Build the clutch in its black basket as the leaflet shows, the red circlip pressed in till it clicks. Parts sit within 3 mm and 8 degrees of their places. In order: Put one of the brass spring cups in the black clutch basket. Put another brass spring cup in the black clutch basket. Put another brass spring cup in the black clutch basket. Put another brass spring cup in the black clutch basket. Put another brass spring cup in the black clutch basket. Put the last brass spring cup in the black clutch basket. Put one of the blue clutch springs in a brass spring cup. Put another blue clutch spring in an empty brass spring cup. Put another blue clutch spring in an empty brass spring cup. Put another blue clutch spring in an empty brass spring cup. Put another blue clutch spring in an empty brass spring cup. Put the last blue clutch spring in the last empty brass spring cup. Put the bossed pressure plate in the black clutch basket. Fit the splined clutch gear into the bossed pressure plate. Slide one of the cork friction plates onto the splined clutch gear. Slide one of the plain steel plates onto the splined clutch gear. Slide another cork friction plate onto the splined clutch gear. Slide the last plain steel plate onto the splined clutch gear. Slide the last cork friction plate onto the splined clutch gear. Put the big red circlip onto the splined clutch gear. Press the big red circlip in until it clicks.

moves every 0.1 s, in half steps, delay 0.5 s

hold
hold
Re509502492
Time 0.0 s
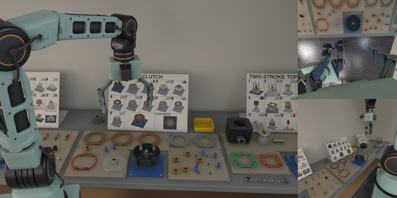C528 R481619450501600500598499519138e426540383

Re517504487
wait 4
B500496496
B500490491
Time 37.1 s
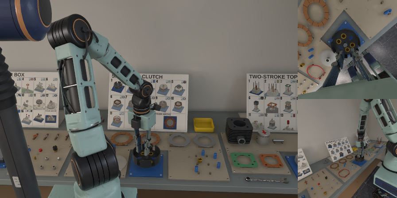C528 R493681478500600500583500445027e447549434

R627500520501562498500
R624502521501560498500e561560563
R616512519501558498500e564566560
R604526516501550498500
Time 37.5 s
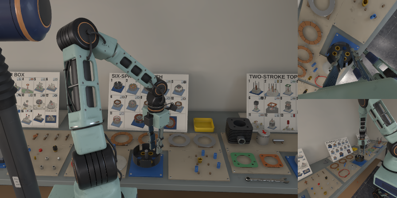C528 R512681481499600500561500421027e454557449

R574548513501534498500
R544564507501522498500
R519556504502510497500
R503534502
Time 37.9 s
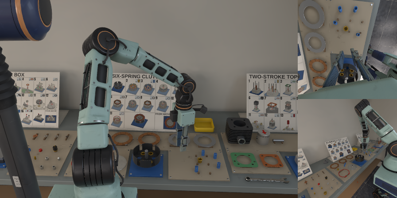C528 R539681485499600499519499402027e468571464

R497512501
R498504499
hold
hold
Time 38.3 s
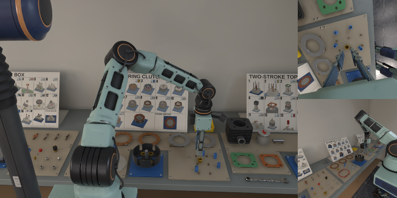C528 R553690486499600499496499400027e477580469

hold
R500508500500500500506
R501516498
R502522497
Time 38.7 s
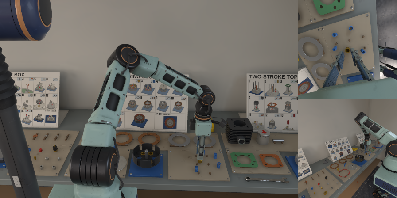C528 R553695487500600500495500400027e478582470

R501518498
R500510500
hold
hold
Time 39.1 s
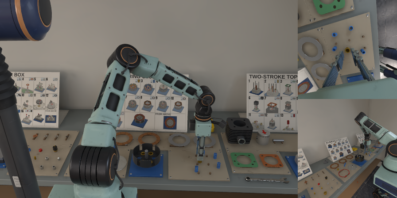C528 R553696486500600500495500400033e478583471

R498500499500500500485
hold
R500500500
hold
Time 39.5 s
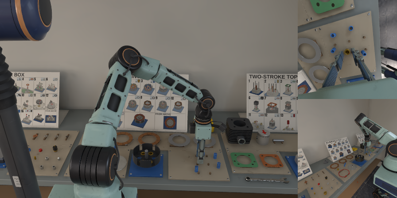C528 R554699486500600500495500400033e479584471

hold
hold
R500492500
R500480500e491496499
R496454500
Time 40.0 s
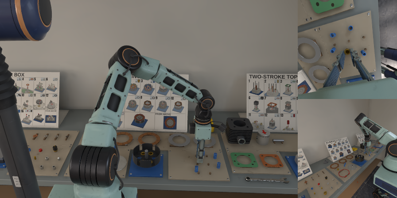C528 R553699486500600500495500400022e479584471

R488430500
R467418497
R442422496
R413446494e424452468
R391472493e412460465
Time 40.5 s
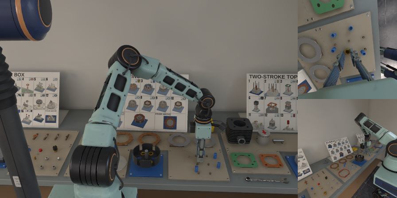C528 R553697486500600500495500400022e478583471

R382490492e412466461
R380498491e417468456
R385500491e424472456
R394500492e433478456
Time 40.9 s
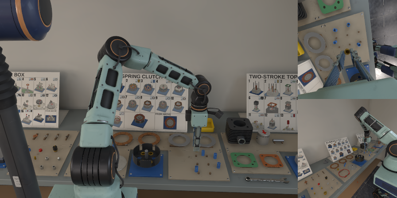C528 R547681486501600501495501400022e469572465

R418500494
R446502497
R475508499
R491516499
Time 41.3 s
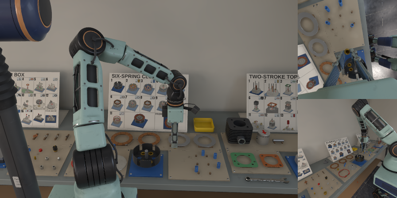C528 R519678484501600500495500400022e446562453

R498536499
R500552500
R502546501
R500528500
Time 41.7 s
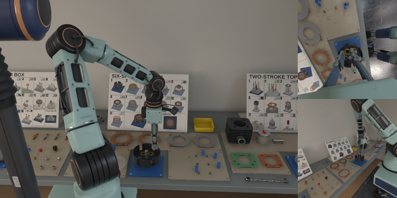C528 R504678483501600500495500400022e438560448

R500512500
hold
hold
R500500500
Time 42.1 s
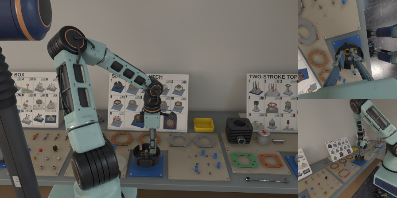C528 R503685483500600499495499400022e439562452

hold
hold
hold
R501502498
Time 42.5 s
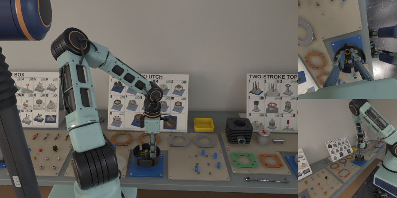C528 R503689483501600500495500400022e440564454

R501504498
R501508498
R500510500
R500510500
R500510500
R500512500
R500508500
hold
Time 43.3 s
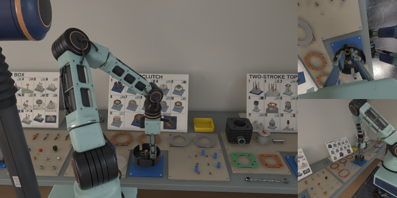C528 R503690483501600500495500400022e441564454

hold
R498500499500500500510
R498500499500500500505
R500500500
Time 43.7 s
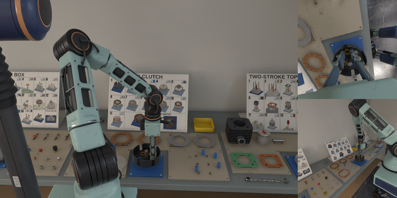C528 R503692483501600500495500400022e441565456

hold
hold
hold
R500488500
R500474500e491492488
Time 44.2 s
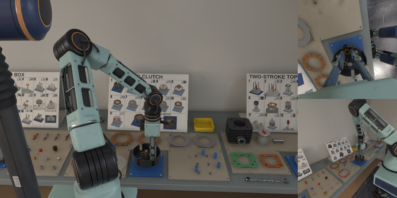C528 R503692483501600500495500400028e441565455

R500454500e486484476
R498444499e489478468
R497458501e491484476
R491480504e491494488
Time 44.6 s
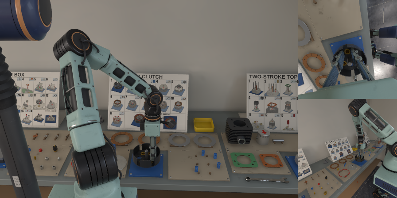C528 R503692483501600500495500400027e441565455

R470494512e480500491
R445498519e465502484
R412500528e447504476
R388502537e436508470
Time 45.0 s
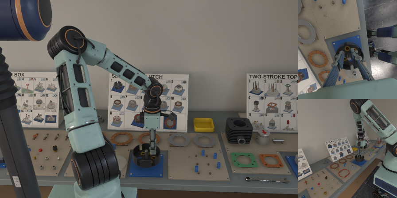C528 R503682483501600500495500400027e439562450

R376500542499500502500e435512469
R374500543e437516468
R375500541e441520470
R372502542e443522474
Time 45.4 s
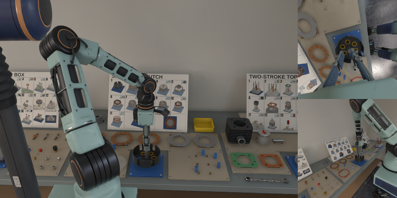C528 R491681487501600500495500400027e431561446

R376500542e450524478
R376502542e454528483
R381510538499500502500e458532492
R392522535e462536501
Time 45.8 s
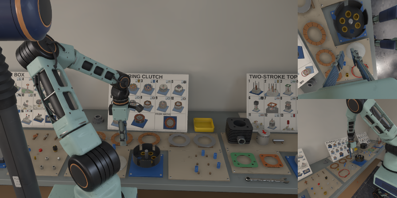C528 R468681496501600499495499400027e420564441

R420548526e470542512
R456566516e479542520
R482556508
R496534502
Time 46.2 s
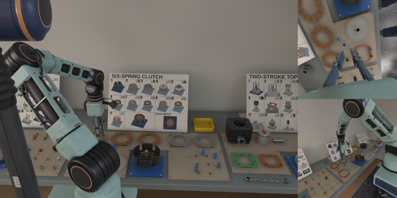C528 R441681505501600499495499400027e408569436

R500514500
R502504501
hold
hold
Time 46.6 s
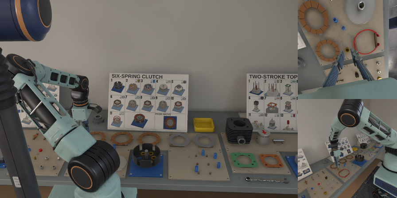C528 R427692510501600498495498400027e400579438

hold
R507510500500500500506
R512518500
R509522501
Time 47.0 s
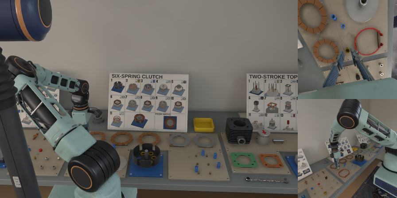C528 R426695511501600499495499400027e400581439

R503518499
R500512500
R500504500
hold
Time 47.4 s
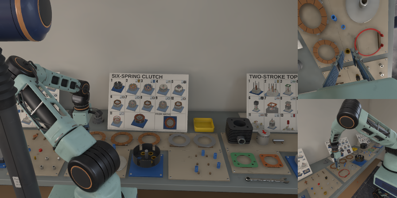C528 R428697511501600499495499400033e400581441

hold
R500498500500500500485
hold
hold
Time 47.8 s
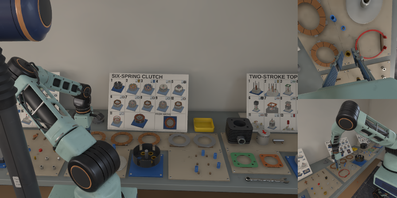C528 R428699511501600499495499400033e400583442

hold
hold
hold
hold
hold
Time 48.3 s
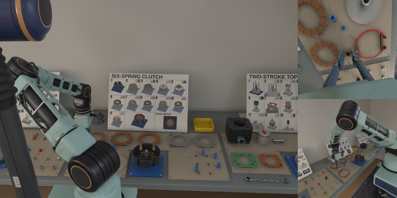C528 R428699510501600499495499400021e400582442

R500494500
R501482498
R509454496
R521428491e512462475
R549414480e524450470
R576416468e537442473
R598440462e542446483
R608466456e545456494
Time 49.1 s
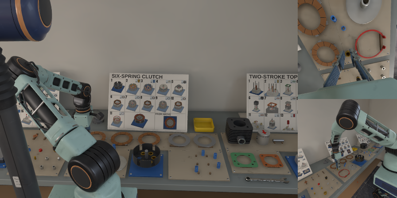C528 R428696510501600499495499400021e401579440

R611488456e546468504
R614496455e546474513
R616500456e546478517
R615500453e549480519
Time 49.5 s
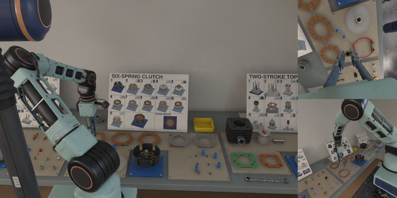C528 R438680506500600500495500400021e406570435

R605500459
R593500464
R566500474
R540502484501502498500
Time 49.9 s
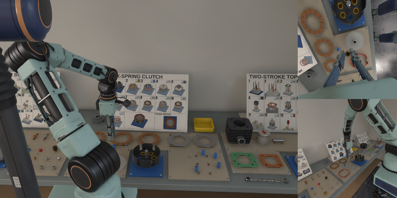C528 R461676496500600499495499400021e416562435

R518510492
R506522497499500497500
R500544500
R499558502
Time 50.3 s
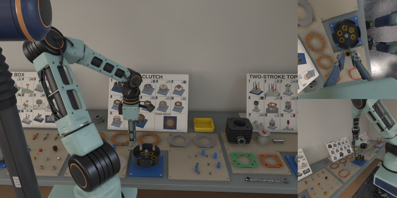C528 R484676486499600499495499400021e428558439

R500550500
R500530500
R500512500e497508510
hold
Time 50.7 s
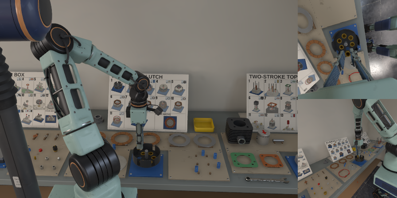C528 R489678484500600499495499400021e431558441

hold
hold
R500500500
hold
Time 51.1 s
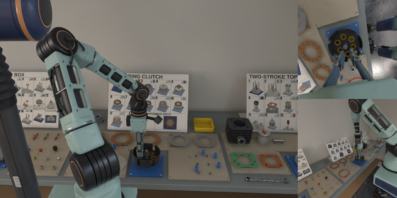C528 R489689484500600499495499400021e432563448

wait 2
R500502500
R500504500
R500508500
R500510500
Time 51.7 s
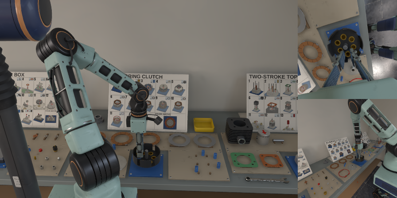C528 R489689484500600499495499400021e432563448

R500510500
R500510500
R500510500
R500508500
R500504500
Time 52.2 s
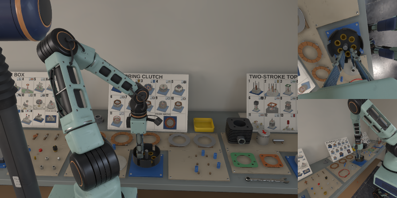C528 R489690484500600499495499400021e432563449

hold
hold
R502500501500500500506
hold
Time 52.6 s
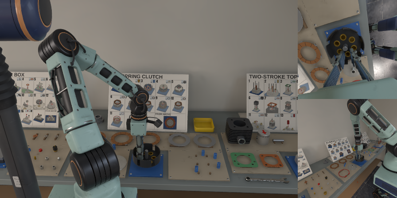C528 R489692484500600499495499400021e432564450

R500500500
hold
hold
hold
R500490500
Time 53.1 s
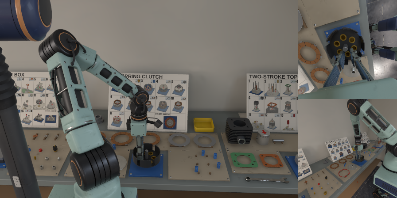C528 R489692484500600499495499400027e432564450

R500478500
R500458500
R500444500
R498456499
R496476502
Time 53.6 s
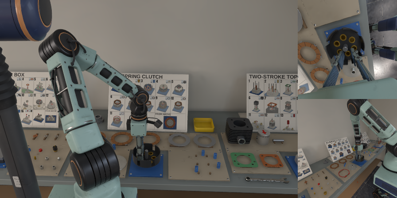C528 R489692484500600499495499400027e432564450

R487490511
R470496524e477510500
R445500542e463520504
R426502561e456526504
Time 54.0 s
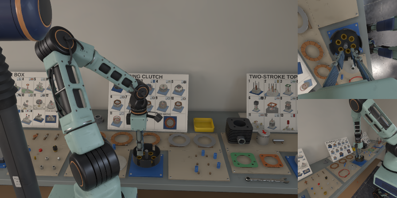C528 R489684484501600499495499400027e432560445

R413502570e456530504
R409502574e458532505
R411508571e462536510
R424520560e469536517
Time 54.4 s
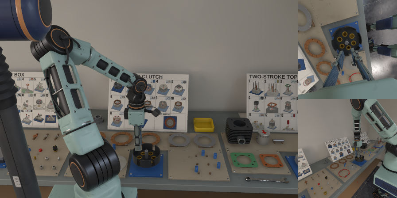C528 R485681488501600499494499400027e427561443

R448540542e479536525
R471556527e488536528
R489550512e497526521
R496530502e500512512
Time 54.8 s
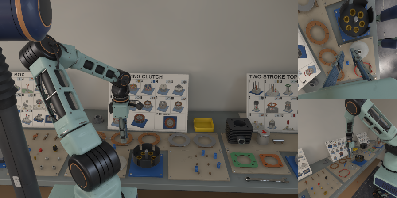C528 R469681501501600499494499400027e419567444

R501512498
hold
hold
hold
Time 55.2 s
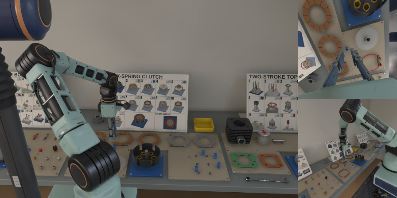C528 R457689512501600498494498400027e414575449

hold
R503510499500500500497
R504520498
R502524497
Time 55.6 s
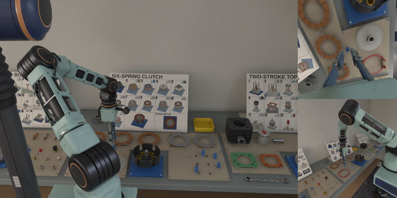C528 R457693512501600499494499400027e414577450

R500522500
R500512500
R500504500
hold
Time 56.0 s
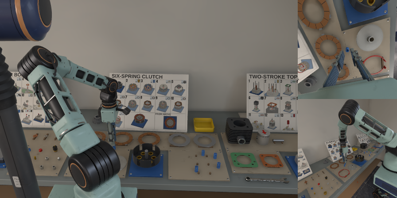C528 R457694512501600499494499400024e414577451

R500500500
R500500500500500500483
hold
hold
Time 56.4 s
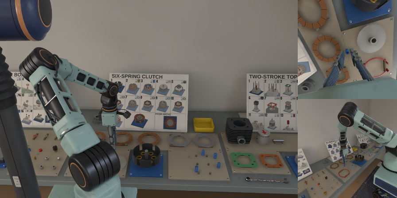C528 R457698511501600499494499400024e414579453

hold
hold
hold
hold
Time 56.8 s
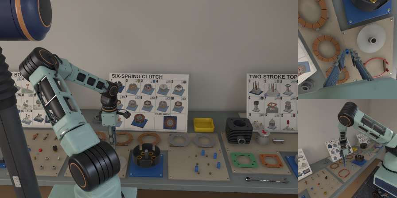C528 R457698511501600499494499400018e414579452

hold
R500494500
R503482499
R508454493
R518428485e507462467
R539414465e517450459
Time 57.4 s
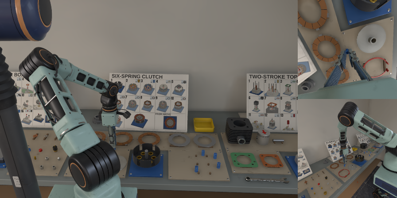C528 R457698511501600499494499400012e414579452

R562416445e528440456
R578440432e538444462
R588466424e541456473
R587486426
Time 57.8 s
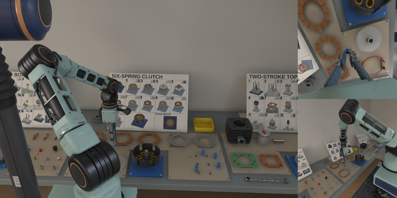C528 R459689510501600500494500400012e415573448

R577496434
R556500451
R536502470
R517510487
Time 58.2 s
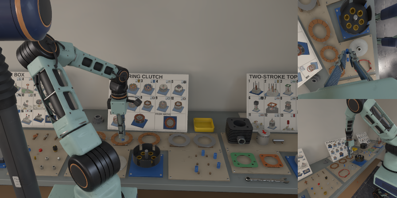C528 R474675496500600500494500400012e423561439

R506522497
R500542500
R500556500
R500548500
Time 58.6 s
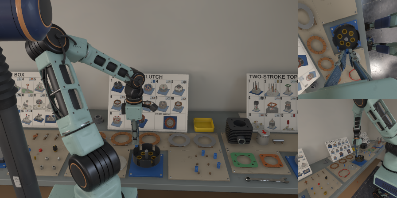C528 R486675484500600499495499400012e430557438

R500528500
R500512500
hold
hold
